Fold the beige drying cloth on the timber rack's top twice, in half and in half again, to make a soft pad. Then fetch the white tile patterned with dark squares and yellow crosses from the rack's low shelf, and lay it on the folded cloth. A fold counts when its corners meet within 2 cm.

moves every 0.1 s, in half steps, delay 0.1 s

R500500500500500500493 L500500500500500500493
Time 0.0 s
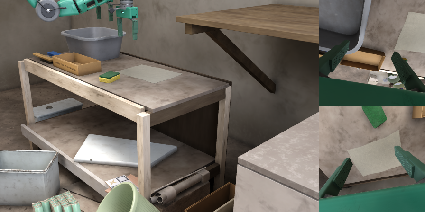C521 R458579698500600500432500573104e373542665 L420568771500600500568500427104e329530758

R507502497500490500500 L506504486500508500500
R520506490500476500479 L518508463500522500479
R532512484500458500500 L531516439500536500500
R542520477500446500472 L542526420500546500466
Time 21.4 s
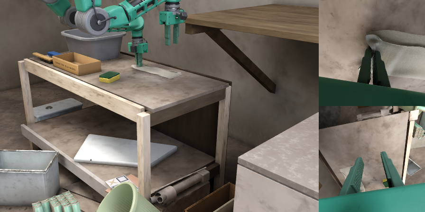C521 R512577633500600500433500426041e436542586 L470630748505600495574493433007e391553696

R558496437e505512547 L534424475
R562494430e514496547 L550422461504500503500e507482501
R562496426 L561436446505500506500
R564496425 L573452434506500508500
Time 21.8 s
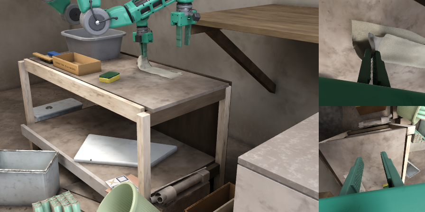C521 R524576620499600501433500426041e438543595 L479616741503600498574496433007e394549696

R561494429 L580468431503500507500
R553496439 L581496428502500504500
R541496451 L578518427
R523498474 L573534430
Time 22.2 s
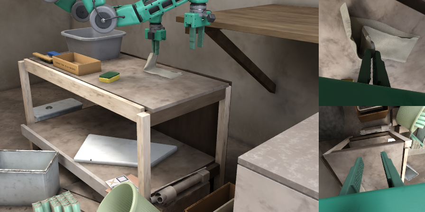C521 R535575607500600500433500426041e446543601 L495613726500600500574500433007e405546696

L571540435
L560544449
L545544460
L534544468
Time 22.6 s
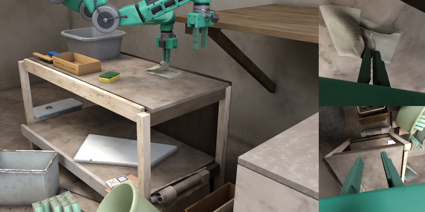C521 R536575606500600500433500426041e447543601 L508622715500600500574500433007e416545695

L527542474
L517526485
L507510497
hold
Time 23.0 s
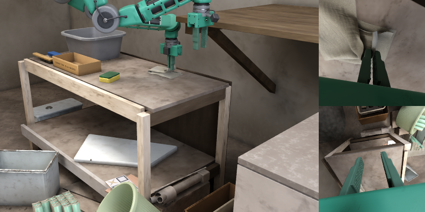C521 R536575606500600500433500426041e447543601 L512628711500600500574500433007e420544695

L498502501
hold
hold
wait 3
R501500502 L486476513
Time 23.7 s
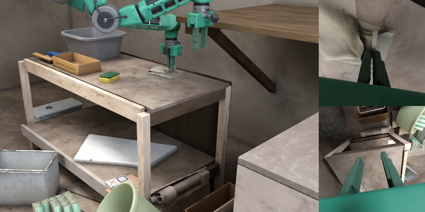C521 R536575606500600500433500426041e447543601 L512628711500600500574500433007e420545695

L471452527
L455438541
R498502501 L443442547
L436442557
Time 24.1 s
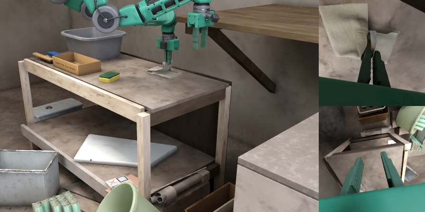C521 R536575606500600500433500426041e447543601 L505618717501600500574499433007e412545696

L429448565
L423468570
L419490572
L421518571
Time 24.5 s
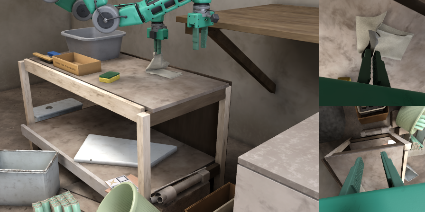C521 R536575606500600500433500426041e447543601 L490610731501600500574499433007e400546696

L426540567
L433554559
L443558552
L456560539
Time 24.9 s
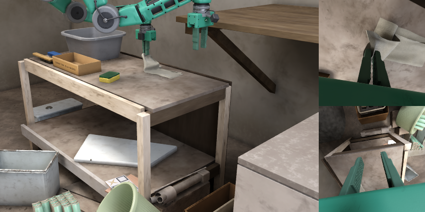C521 R536575606500600500433500426041e447543601 L475618744500600499574499433007e394549696

L467558529
L477556522
L484550517
L491532509
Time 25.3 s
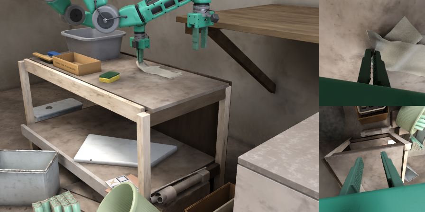C521 R536575606500600500433500426041e447543601 L469630750500600499574499433007e392551696

hold
L501500502
hold
L500500500
L500498500500500500509
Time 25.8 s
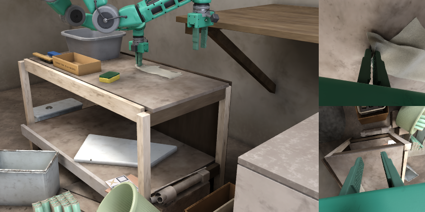C521 R536575606500600500433500426041e447543601 L468633751500600500574500433007e392552696

L500496500
L500494500500500500526
L500494500
L500492500500500500537
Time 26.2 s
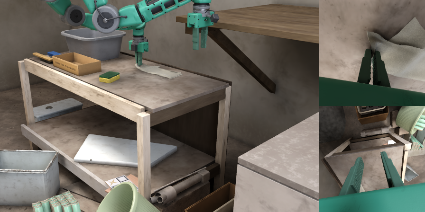C521 R536575606500600500433500426041e447543601 L468632751500600500574500433010e392552696

L500492500
L506480499
L513460500
L530452503
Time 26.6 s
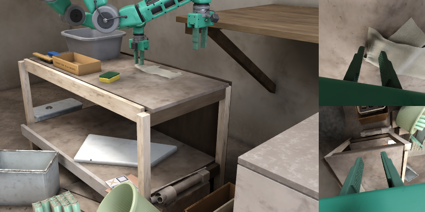C521 R536575606500600500433500426041e447543601 L469629751500600500574499433038e392551696

L549464505
L548480503
hold
hold
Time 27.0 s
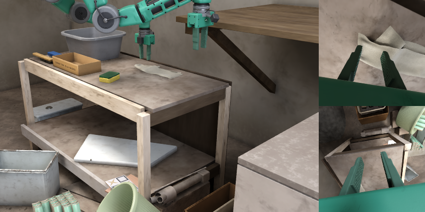C521 R536575606500600500433500426041e447543601 L477622752500600500574500433044e398549699

hold
hold
L520502504504514498463
L536504505506528495500
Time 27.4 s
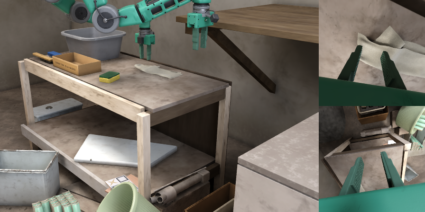C521 R536575606500600500433500426041e447543601 L478622752501600500572500431044e399549700

L550510507507542492500
L553518508508550489500
L551526509507552488500
L541530507506548488500
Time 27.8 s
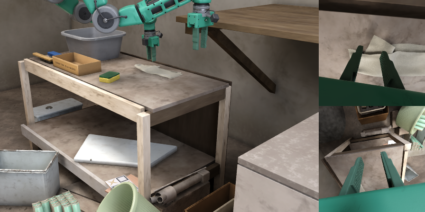C521 R536575606500600500433500426041e447543601 L488626753508600504545500411032e403550702

L529532504503536492500
L517534503502524495500
L508532503
L503526501501504497500
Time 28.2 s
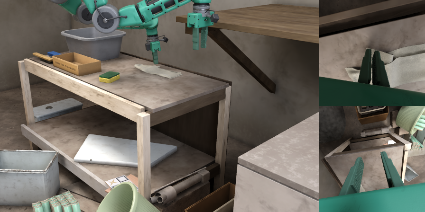C521 R536575606500600500433500426041e447543601 L493632754513599504528500404004e405550703

L500518500
L497516499
L495508503500494500500e497510499
L487508504500490500500
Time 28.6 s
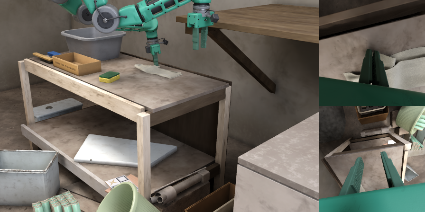C521 R536575606500600500433500426041e447543601 L493635754514599504528500404003e406551703

L474508510500480500500
L461508516498472501500
L454508520499464503500
L451508519499462503500
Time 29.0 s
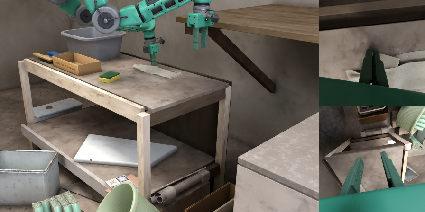C521 R536575606500600500433500426041e447543601 L487635758513599506544500410003e402553702

L451508519501462502500
L452508516500464500500
L458508514500466500500
L465508510499470503500
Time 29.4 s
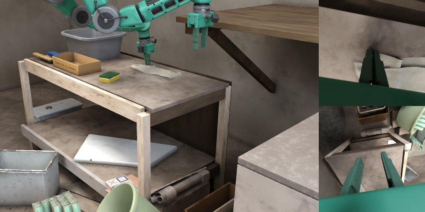C521 R536575606500600500433500426041e447543601 L479635762512599509566499424003e397553700

L474508506499478503500
L481506502499486503505
L487490500500492500500
L490472498500496500528
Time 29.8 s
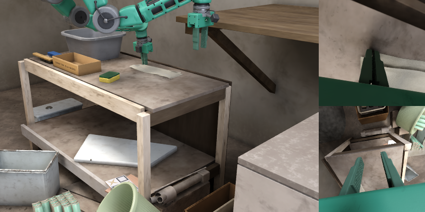C521 R536575606500600500433500426041e447543601 L476634762510599510574500432004e396554699

L485448487497498504500
L473438475495500507537
L458452458487500511500
L450476451481500516500
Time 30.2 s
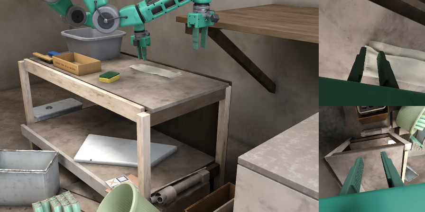C521 R536575606500600500433500426041e447543601 L472624759507599508574500433031e393552697

L464490466486500513500
L488496488
hold
hold
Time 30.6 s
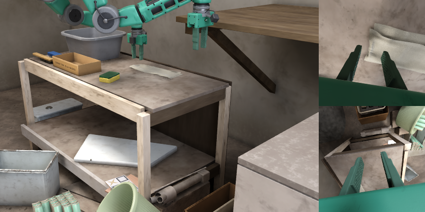C521 R536575606500600500433500426041e447543601 L466622753500600500574500433046e391551696

hold
L501528497497500499505
L505554496496500497506
L503558496496500497500
L502540499
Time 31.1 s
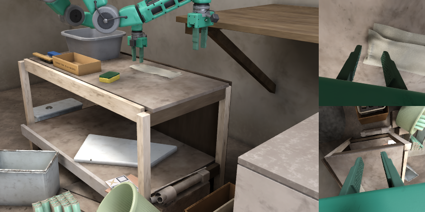C521 R536575606500600500433500426041e447543601 L466629753501600499574498433046e392552697

L502524499
L502514499500500500492
L501510497
L503512492500500500480
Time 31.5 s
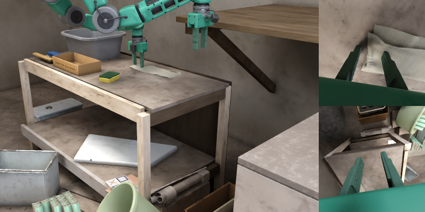C521 R536575606500600500433500426041e447543601 L467633753502600498574497433050e392553697

L506514488
L506516486500500500472
R501498497 L506516486497500499500
L504514489498500501476
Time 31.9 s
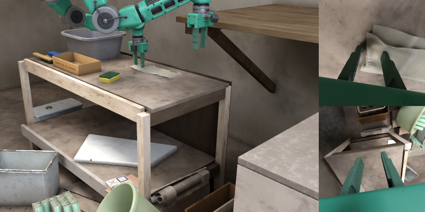C521 R536575606500600500433500426041e447543601 L468633752503600498574497433040e393553697

L500512491498500501500
L500512491500500500490
L501510493499500498493
L502510490497500499493
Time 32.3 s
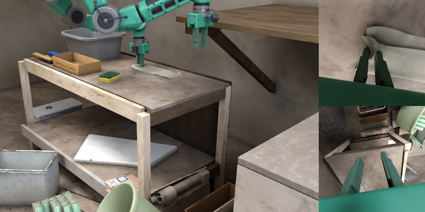C521 R536575606500600500433500426041e447543601 L470635751504600497574495433012e393553697

L502510490497500499495
L502510490
L504510489
L506512488
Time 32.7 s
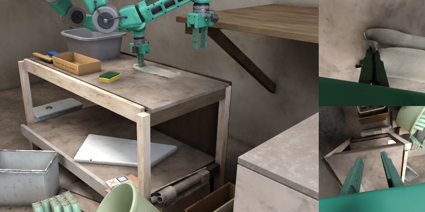C521 R536575606500600500433500426041e447543601 L471635750505600496574494433004e393553697

L504512489
L500510491
L498496492
L498480492
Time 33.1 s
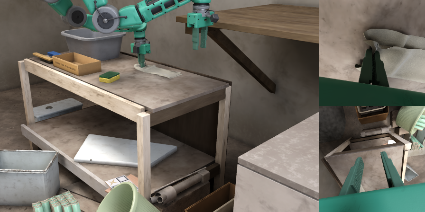C521 R536575606500600500433500426041e447543601 L472635749505600496574494433004e393553697

L502464495504500505500
L505458496509500509500
L508464494
L507474492502500504500
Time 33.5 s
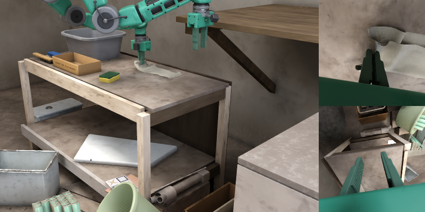C521 R536575606500600500433500426041e447543601 L472628748501600500574499433004e394551696

L505488496
L502496499
hold
hold
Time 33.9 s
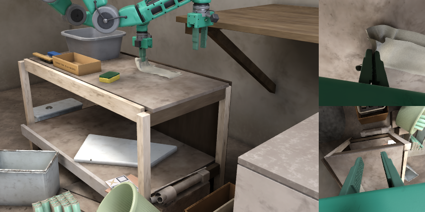C521 R536575606500600500433500426041e447543601 L473626747500600500574500433004e394551696

hold
L517478485
L534456468
L554446452
L565452440
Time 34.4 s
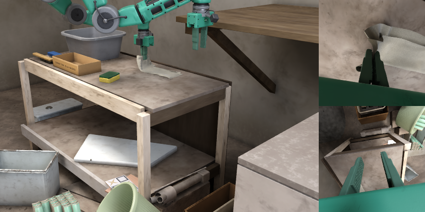C521 R536575606500600500433500426041e447543601 L478620743500600500574500433004e396549696

L576468432
L583486427
L582514425
L579532429
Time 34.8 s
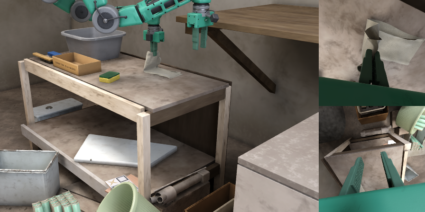C521 R536575606500600500433500426041e447543601 L493615729500600500574500433004e406546696

L565542442
L552542455
L539546466
L529544473
